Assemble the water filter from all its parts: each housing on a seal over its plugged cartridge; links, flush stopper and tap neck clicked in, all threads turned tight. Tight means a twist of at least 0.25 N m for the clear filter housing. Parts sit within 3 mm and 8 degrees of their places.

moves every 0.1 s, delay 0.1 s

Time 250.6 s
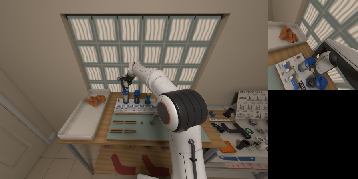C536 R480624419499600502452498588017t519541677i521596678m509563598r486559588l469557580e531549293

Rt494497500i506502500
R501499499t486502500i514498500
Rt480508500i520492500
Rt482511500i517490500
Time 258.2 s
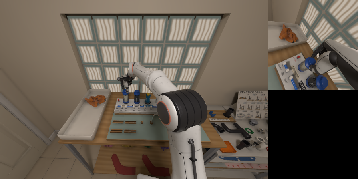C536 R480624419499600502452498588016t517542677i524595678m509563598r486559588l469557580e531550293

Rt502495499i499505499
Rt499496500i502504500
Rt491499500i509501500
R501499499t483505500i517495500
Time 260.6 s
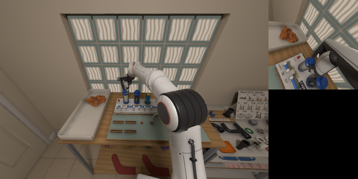C536 R480624419499600502452498588022t521538676i522599677m509563598r486559588l469557580e531550293

Rt482511500i517490500
Rt492511500i508490500
Rt502510499i500490499
Rt508510499i495490498
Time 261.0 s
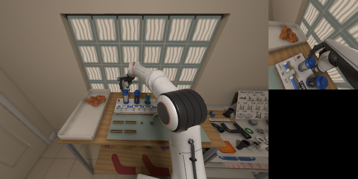C536 R480624419499600502452498588009t497547677i544590678m509563598r486559588l469557580e530550293

Rt509506500i495493499
Ri495495499
Rt509504500i494496499
Rt510504499i493497498
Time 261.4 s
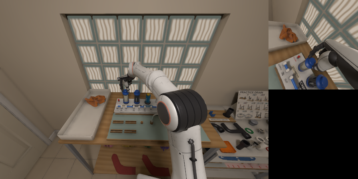C536 R480624419499600502452498588004t501550676i541586678m509563598r486559588l469557580e530550293

Rt513503499i492498498
Rt514504498i491497497
Rt515505498i490496498
Rt514507498i491494498
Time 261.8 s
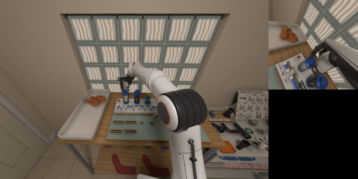C536 R480624419499600502452498588012t507544677i533592678m509563598r486559588l469557580e531550293

Rt513508498i493493498
Rt507500500i495500500
Rt504498500i498503500
Rt502496500i499504500
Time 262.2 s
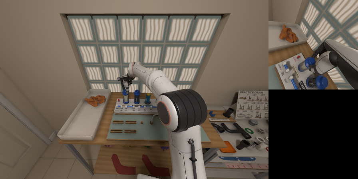C536 R480625419499600502452498588018t519541677i522595678m509563598r486559588l469557580e530550293

R501499498t498497499i503503499
Rt489500500i511500500
Rt481506500i518495500
R501499499t480510500i519490500
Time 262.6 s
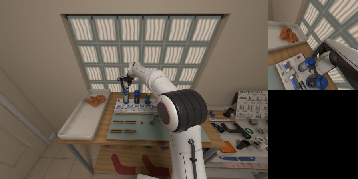C536 R480625419499600502452498588023t517537676i525599678m509563598r486559588l469557580e531550293

Rt487511499i511490499
Rt497510499i502490499
Rt505510500i496490499
Rt508510500i495491499
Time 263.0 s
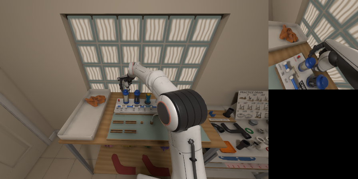C536 R480625419499600502452498588006t498549676i543588677m509563598r486559588l469557580e531550293

Rt508505500i495495499
Rt508503499
Rt510502499i494497498
Rt512502499i493497498
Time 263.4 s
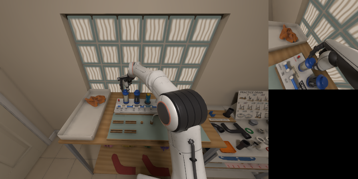C536 R480624419499600502452498588004t501550676i540586678m509563598r486559588l469557580e531550293

Rt513503499i491497498
Rt514504499i490496498
Rt514506498i490495498
Rt513507498i492493498
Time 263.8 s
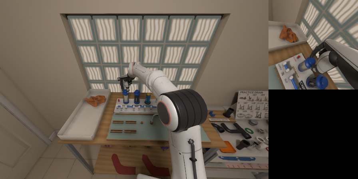C536 R480625419499600502452498588014t510544677i531593678m509563598r486559588l469557580e531550293

Rt511509498i495492498
Rt505499500i497501500
Rt503496499i499504499
Rt500496499i501504499
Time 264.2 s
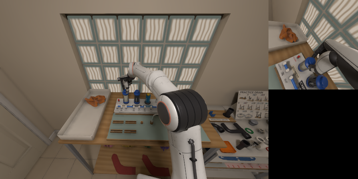C536 R480625419499600502452498588018t520541677i522596678m509563598r486559588l469557580e531550293

Rt492498500i507502500
R501499499t484503500i515497500
Rt479509500i519491500
Rt484511500i515489500
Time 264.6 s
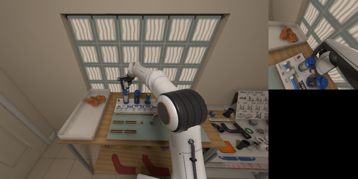C536 R480625419499600502452498588023t516537676i526599678m509563598r486559588l469557580e531550293

Rt493510500i506490500
Rt503510500i498491499
Rt508510499i495490498
Rt509506500i496494499
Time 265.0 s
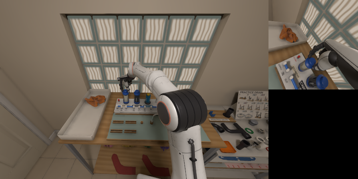C536 R480625419499600502452498588004t498550677i542586678m509563598r486559588l469557580e531550293

Ri496495499
Rt509504499i494496498
Rt511503499i492497498
Rt513503499i491497498
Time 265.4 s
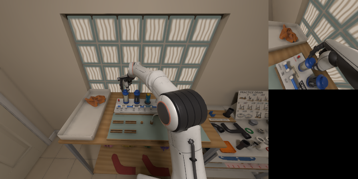C536 R480625419499600502452498588005t501549677i540587678m509563598r486559588l469557580e531550293

Rt514504499i490496498
Rt515506498i491495498
Rt514507497i492494497
Rt512508497i494492497
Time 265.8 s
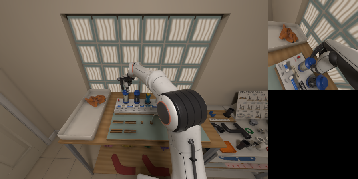C536 R480625419499600502452498588015t512543677i528594679m509563598r486559588l469557580e531550293

Rt506499499i495501499
Rt503497500i498503500
Rt501496500i499504500
Rt496497500i505503500
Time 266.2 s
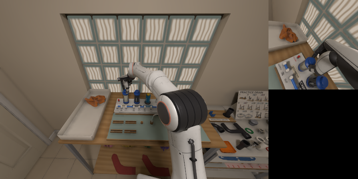C536 R480625419499600502452498588019t520540676i521597678m509563598r486559588l469557580e531550293

Rt487501500i512499500
Rt480507500i519494500
Rt481511500i518490500
Rt489511500i510490500
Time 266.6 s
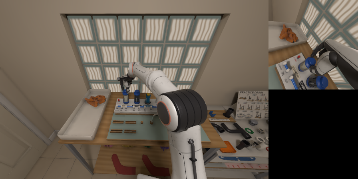C536 R480625419499600502452498588020t508539677i533597678m509563598r486559588l469557580e531550293

Rt500510499i501490499
Rt507510499i495490498
Rt508509499i494491498
Rt508505500i495495499
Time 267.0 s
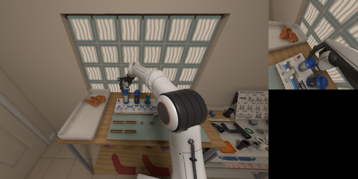C536 R480625419499600502452498588003t499551676i542585678m509563598r486559588l469557580e530550293

Rt509504500i495496499
R501499499t511503500i494497498
Rt512503499i492497498
Rt514503499i491497498
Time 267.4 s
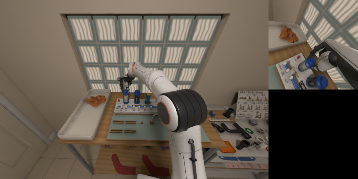C536 R480625419499600502452498588006t502548677i538588678m509563598r486559588l469557580e531550293

Rt515504498i490496498
Rt515506498i491494498
Rt513508498i492493498
Rt510509498
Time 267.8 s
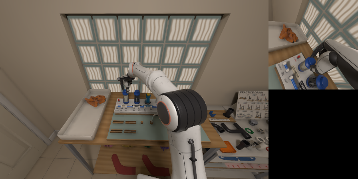C536 R480625419499600502452498588016t514542677i527594678m509563598r486559588l469557580e531550293

Rt504498500i497502500
Rt502496499i499504499
Rt499496499i502504499
Rt491499500i509501500
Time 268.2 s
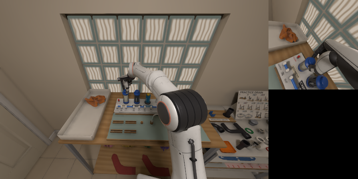C536 R480625419499600502452498588020t520540677i521597678m509563598r486559588l469557580e531550293

R501499499t482504500i516496500
Rt479510500i519491500
Rt486511500i514490500
Rt496510500i505490500
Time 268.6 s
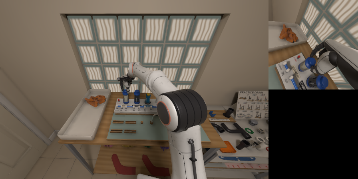C536 R480625419499600502452498588017t504541677i537595678m509563598r486559588l469557580e530550293

Rt504510500i497490499
Rt507510499i494490498
Rt508506500i495494499
Rt508505499i495496498
